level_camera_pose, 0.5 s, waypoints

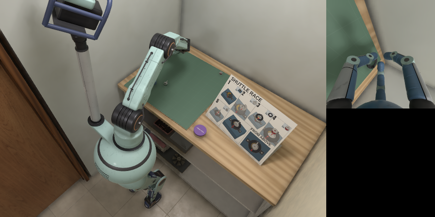R 42 1172 1367, -33 66 67, 20 -65 74, 18, tips 0 -17 147, 15 9 146, -14 9 147. Base. Camera 1281, 0 81 59, 100 0 0
R511793592467566567520435574018t500500500i500500500m500500500 B500500500

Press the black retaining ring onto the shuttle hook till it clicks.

R524797613501575566458441569018i501500501
